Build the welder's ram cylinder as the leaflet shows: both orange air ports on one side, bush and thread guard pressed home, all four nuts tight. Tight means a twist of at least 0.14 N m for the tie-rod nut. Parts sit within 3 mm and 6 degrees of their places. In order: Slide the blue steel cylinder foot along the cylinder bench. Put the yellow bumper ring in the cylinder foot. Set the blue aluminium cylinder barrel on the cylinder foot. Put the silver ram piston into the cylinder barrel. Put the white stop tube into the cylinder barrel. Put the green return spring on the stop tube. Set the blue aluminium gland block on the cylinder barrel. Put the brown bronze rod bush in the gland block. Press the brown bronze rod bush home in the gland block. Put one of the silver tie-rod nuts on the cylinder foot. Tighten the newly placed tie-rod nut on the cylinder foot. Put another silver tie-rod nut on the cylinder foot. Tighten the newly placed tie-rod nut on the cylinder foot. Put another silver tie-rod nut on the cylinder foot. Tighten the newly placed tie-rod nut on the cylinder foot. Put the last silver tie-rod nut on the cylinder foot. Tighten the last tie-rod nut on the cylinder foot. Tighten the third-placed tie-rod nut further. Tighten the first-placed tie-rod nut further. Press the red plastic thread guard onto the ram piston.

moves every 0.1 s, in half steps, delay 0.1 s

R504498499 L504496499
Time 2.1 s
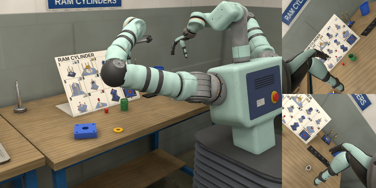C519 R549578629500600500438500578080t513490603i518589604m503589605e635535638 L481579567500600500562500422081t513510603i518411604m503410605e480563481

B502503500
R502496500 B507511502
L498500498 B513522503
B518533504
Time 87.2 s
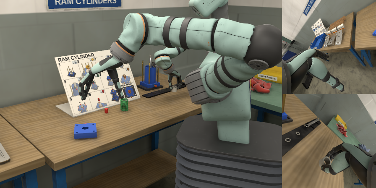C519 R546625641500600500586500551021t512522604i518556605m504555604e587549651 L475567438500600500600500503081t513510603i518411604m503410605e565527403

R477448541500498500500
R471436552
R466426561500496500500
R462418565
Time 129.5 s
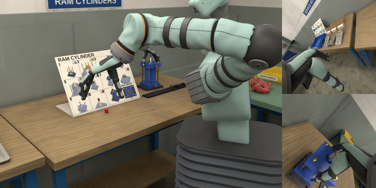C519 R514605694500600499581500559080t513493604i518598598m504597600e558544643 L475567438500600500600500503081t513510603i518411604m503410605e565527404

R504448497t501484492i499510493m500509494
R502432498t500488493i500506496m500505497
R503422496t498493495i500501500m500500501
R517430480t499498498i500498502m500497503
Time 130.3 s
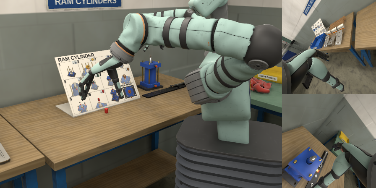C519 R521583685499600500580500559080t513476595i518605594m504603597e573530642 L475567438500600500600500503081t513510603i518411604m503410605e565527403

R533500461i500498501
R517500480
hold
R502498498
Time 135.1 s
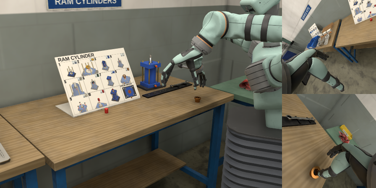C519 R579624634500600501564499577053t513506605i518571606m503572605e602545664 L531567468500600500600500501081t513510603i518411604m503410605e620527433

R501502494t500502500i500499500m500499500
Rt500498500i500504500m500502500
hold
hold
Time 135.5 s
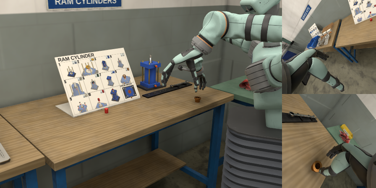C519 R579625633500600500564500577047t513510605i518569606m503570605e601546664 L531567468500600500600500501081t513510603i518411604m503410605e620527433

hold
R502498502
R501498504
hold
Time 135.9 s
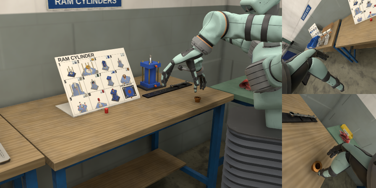C519 R579625633500600500564500577051t513508605i518571605m503571605e601546664 L531567468500600500600500501081t513510603i518411604m503410605e620527433

R502498502
hold
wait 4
R501516496
R499532494
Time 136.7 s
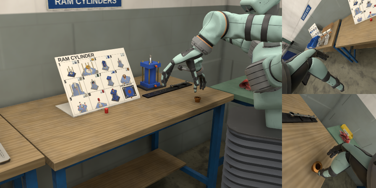C519 R579627633500600500564500577051t513508605i518571605m503571605e601547664 L531567468500600500600500501081t513510603i518411604m503410605e620527433

R499538494
R501538496
R502532498
R502520502
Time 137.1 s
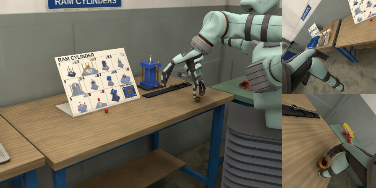C519 R578636632500600500564500577051t513508605i518571605m503571605e597553663 L531567468500600500600500501081t513510603i518411604m503410605e620527433

R502508502
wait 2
Rt500501500i500498500m500497500
Rt500507500i500492500m500492500
Rt500510500i500488500m500488500
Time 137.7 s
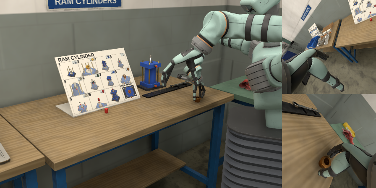C519 R578637632500600500564500577050t513508605i518570605m503570605e597554663 L531567468500600500600500501081t513510603i518411604m503410605e620527433

Rt500510500i500488500m500488500
Rt500511500i500494500m500495500
Rt500499500i500500499m500495500
R502498500t500507498i500495498m500498499
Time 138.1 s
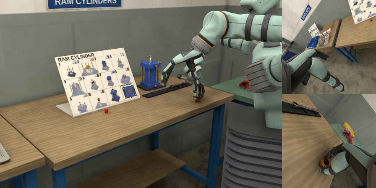C519 R578637632500600500564500577031t513516605i518560606m503560605e597554663 L531567468500600500600500501081t513510603i518411604m503410605e620527433

Rt501514496i500489497m500496498
Rt501516496
hold
Ri499490498m500495499
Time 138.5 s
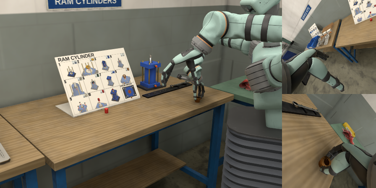C519 R578637632500600500564500577029t513518604i518559605m503559605e597554663 L531567468500600500600500501081t513510603i518411604m503410605e620527433

R502492500t501515497i499489498
R502486500
R502480502
R502472502t501516496i499489497
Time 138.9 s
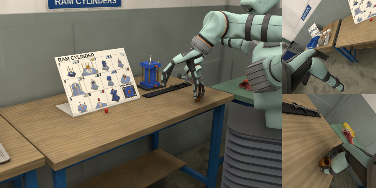C519 R578635632500600500564500577029t513518604i518559605m503559605e598553663 L531567468500600500600500501081t513510603i518411604m503410605e620527433

R502466500t502518496i499488497m501494498
R502462500t502520495i499487497
R502462500m501493498
R502466500i499486496
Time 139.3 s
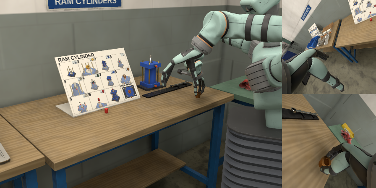C519 R578628632500600500564500577028t513518604i518559605m503559605e600547663 L531567468500600500600500501081t513510603i518411604m503410605e620527433

R504480499
R502492502
hold
hold
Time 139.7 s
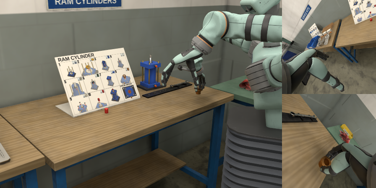C519 R578625632500600500564500577028t513517605i518559605m503558605e601546664 L531567468500600500600500501081t513510603i518411604m503410605e620527433

B501500500
B509498500
R502498500 B523495499
B537492499
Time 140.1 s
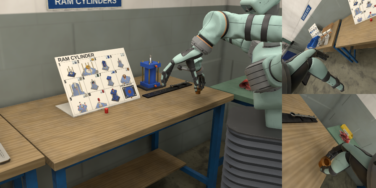C519 R577624633499600501564500577028t513517605i518559605m503558605e596546666 L530567469499600500600501501081t513510603i518411604m503410605e616527435

B546490499
B548489498
B543490498
B532493499
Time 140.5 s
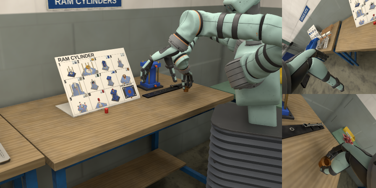C519 R558626645501600500564500576028t513517605i518559605m503558605e580546677 L510568482501600499600499500081t513510603i518411604m503410605e598527446

B517497500
hold
hold
hold
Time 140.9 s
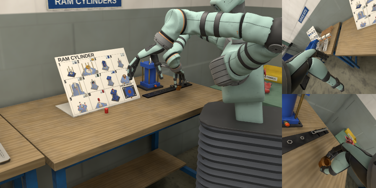C519 R554625648500600500565500576028t513517605i518559605m503558605e576546680 L506567484500600500600500501081t513510603i518411604m503410605e596527449

hold
hold
hold
hold
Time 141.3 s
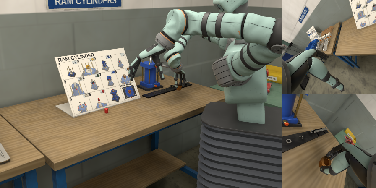C519 R553625648500600500564500576028t513517605i518559605m503558605e576546679 L505567485500600500600500500081t513510603i518411604m503410605e594527448

hold
hold
R493482511500490500500
R481466525500480500500
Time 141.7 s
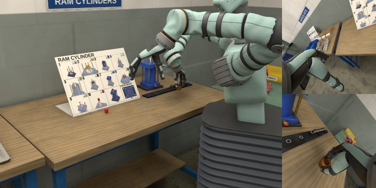C519 R554625648500600500564500577028t513517605i518559605m503558605e577544679 L506567484500600500600500500081t513510603i518411604m503410605e595527448

R472450536500470500500
R466436545500460500500
R458424552500452500500
R455416558500448502500
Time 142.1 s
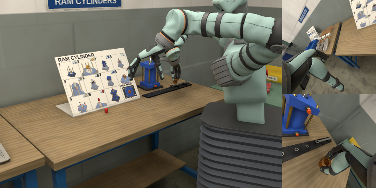C519 R547613657500600499542500591028t513517605i518559605m503558605e585533679 L506567485500600500600500500081t513510603i518411604m503410605e595527448

R453414561502448502500
R451414561502446500500
R450416563500446500500
R448422567500444502500
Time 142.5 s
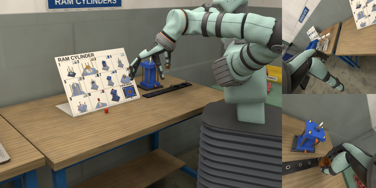C519 R536595670501600499502501600028t513517605i518559605m503558605e598525681 L506567484500600500600500500081t513510603i518411604m503410605e595527448

R443434572502442502500
R439448576502444502500
R443470574500450502500
R452486563501458504500
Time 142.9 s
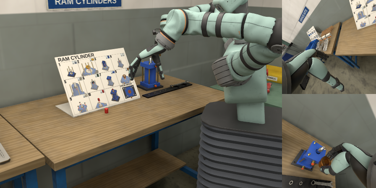C519 R523582686501600499461501592028t513517605i518559605m503558605e603527684 L506567485500600500600500500081t513510603i518411604m503410605e594527448

R464496547501468504500
R476500531500478502500
R488498516
hold
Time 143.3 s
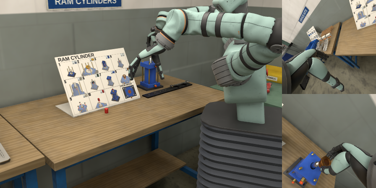C519 R515582695501600499443501582028t513517605i518559605m503558605e603530686 L506567485500600500600500500081t513510603i518411604m503410605e595527448

hold
hold
R502498500
hold
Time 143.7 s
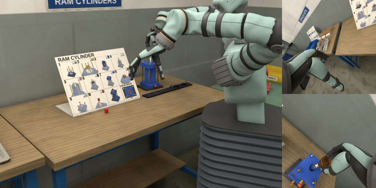C519 R515582695500600500443501582028t513517605i518559605m503558605e603530686 L506567485500600500600500500081t513510603i518411604m503410605e595527448

hold
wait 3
R502506498500498502500
R499516496
R499520496
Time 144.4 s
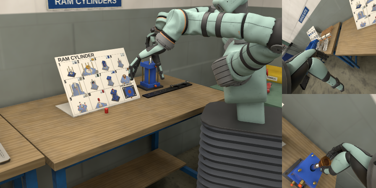C519 R514584695500600500442500581028t513517605i518559605m503558605e603530686 L506567485500600500600500500081t513510603i518411604m503410605e595527448

R502520498
R502520498
R502520500t503520494
R504518499
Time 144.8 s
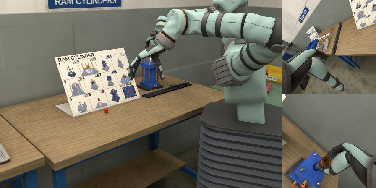C519 R514589695500600500442500581028t513517605i518559605m503558605e602532687 L506567485500600500600500500081t513510603i518411604m503410605e595527448

R504518499
R502522498
R502524498
R504522497
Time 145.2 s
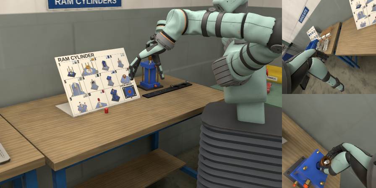C519 R514595695500600500442500581028t514518604i518559605m503558605e601534687 L506567485500600500600500500081t513510603i518411604m503410605e595527448

R504516497
R502514500
R502514500
R502516498
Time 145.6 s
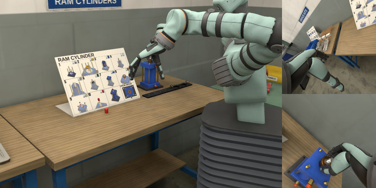C519 R515598694499600500442499581028t514518604i518559605m503558605e600535688 L506567484500600500600500500081t513510603i518411604m503410605e595527448

R502520500500500498500
hold
Rt500517496i499487497m500492498
hold
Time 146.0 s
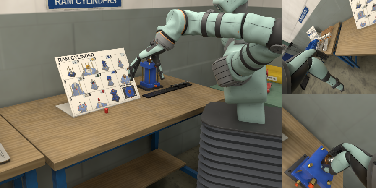C519 R514601694500600500442500581019t515523603i517555604m503555604e600536688 L505567485500600500600500500081t513510603i518411604m503410605e594527448

R504496499
hold
R502494500
R502480500
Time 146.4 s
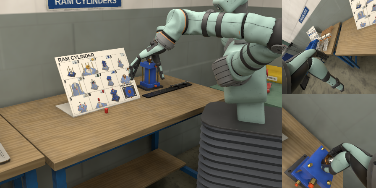C519 R514601694500600500442500581019t514523604i517555605m503555604e600536688 L506567485500600500600500500081t513510603i518411604m503410605e595527448

R502462500t499514497i500490497m501495498
R502450500t499513497i500491497
R504446499t499512497
R502444500t500511497i500492498m501496498
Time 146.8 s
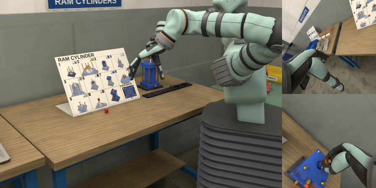C519 R515592695500600500442500581020t513522604i517554605m503555604e602533687 L506567485500600500600500500081t513510603i518411604m503410605e595527448

R502448500i500493498
R500456500
R500466500
R502480500t501513497i499492498m500495498
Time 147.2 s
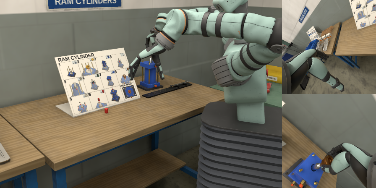C519 R514583695500600500442500581020t513522604i518554605m504555604e602530686 L506567485500600500600500500081t513510603i518411604m503410605e595527448

Rt501514496i499491497
Rm500494498
hold
hold
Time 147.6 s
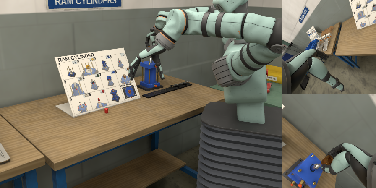C519 R514582695500600500442500581019t513523604i517554605m504555604e603530686 L506567485500600500600500500081t513510603i518411604m503410605e595527448

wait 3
R502506498
R501516496
R499518496
R500518498
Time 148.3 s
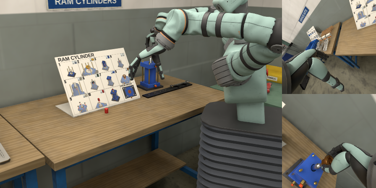C519 R514585694500600500442500581019t513523604i517554605m504555604e602531686 L506567485500600500600500500081t513510603i518411604m503410605e595527448

R502520498
R504522497
R502522500
R502520500e494502499
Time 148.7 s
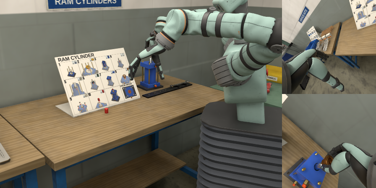C519 R514590694500600500442500581019t513523604i517554605m504555604e601533687 L506567485500600500600500500081t513510603i518411604m503410605e595527448

R502518500
R502518500
R504522499
R504526497
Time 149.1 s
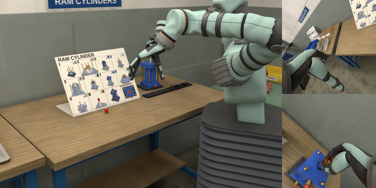C519 R514595694500600500442500581019t513523604i517554605m504555604e600534687 L506567485500600500600500500081t513510603i518411604m503410605e595527449

R504522497
R502518498
R502516498
R502514500
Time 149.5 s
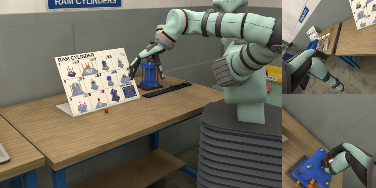C519 R514600694500600500442500581019t513523604i517554604m504555604e599536687 L506567485500600500600500500081t513510603i518411604m503410605e595527448

R502514500
R502516500
R502516500t501515496i500491497
hold
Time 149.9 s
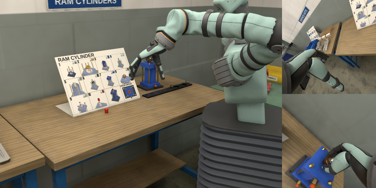C519 R514602694499600500442499581018t513524603i517554604m504556604e599536687 L506567484500600500600500500081t513510603i518411604m503410605e594527448

Rt502515496i500490497m500495499
hold
R502512502
R502496502
R502478502
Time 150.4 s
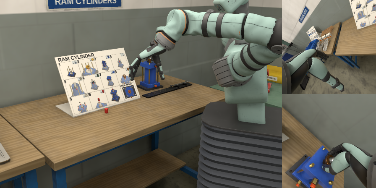C519 R514602694500600500442500581018t512524603i518554604m503556604e599536687 L506567484500600500600500500081t513510603i518411604m503410605e594527448

R502458502t502514496i499491497
R504442499t501513496m500495498
R504440497t501512497i499492498m500496499
R502444498t501511497
